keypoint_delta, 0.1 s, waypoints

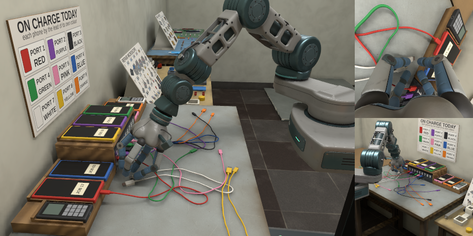R -130 484 692, -49 84 -23, -84 -39 39, 31, tips 0 -25 158, 25 0 158, 0 25 157, -25 0 158. Base. Camera 530, 0 42 91, 100 0 0

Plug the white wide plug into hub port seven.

R485507485493498501501501499i500500500m500500500r500500500 B500500500
